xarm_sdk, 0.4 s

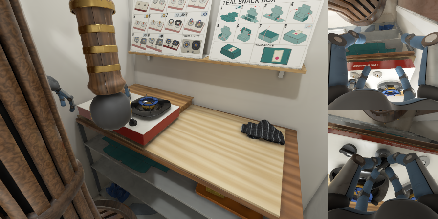R 372 -126 960, 0 0 -100, 87 48 0, 22, tips 0 -20 179, 27 0 179, 0 22 180, -27 0 178. L 268 139 983, 12 -7 -99, -22 97 -10, 120, tips 0 70 179, 69 0 179, 0 -69 179, -69 0 179. Base. Camera -374 -473 1362, 88 11 -47, 12 -99 -1
right.set_servo_cartesian([371.8, -125.9, 960.5, -180.0, 0.3, 119.0])
right.set_gripper_position(97)
right.move_thumb(0.0, -20.4, 178.8)
right.move_index(26.7, -0.2, 178.5)
right.move_middle(-0.2, 21.6, 180.1)
right.move_ring(-27.1, 0.3, 178.3)
left.set_servo_cartesian([267.8, 139.0, 983.0, -174.4, 5.8, -166.6])
left.set_gripper_position(520)
left.move_thumb(0.0, 70.1, 178.9)
left.move_index(69.0, -0.4, 178.8)
left.move_middle(0.2, -69.1, 179.1)
left.move_ring(-69.3, -0.1, 179.1)
base.move(0.0, 0.0, 0.0)

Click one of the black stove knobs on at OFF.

right.set_servo_cartesian([405.7, -54.6, 960.9, -180.0, 0.2, 142.0])
right.set_gripper_position(35)
right.move_thumb(0.0, -5.8, 170.8)
right.move_index(5.5, -0.1, 166.8)
right.move_middle(-0.2, -4.0, 164.8)
right.move_ring(-6.0, 0.3, 166.7)
left.set_servo_cartesian([268.2, 139.2, 982.8, -174.4, 5.7, -166.6])
left.set_gripper_position(521)
left.move_thumb(0.0, 70.0, 178.9)
left.move_index(69.4, -0.4, 178.8)
left.move_middle(0.2, -69.5, 179.2)
left.move_ring(-69.7, -0.1, 179.1)
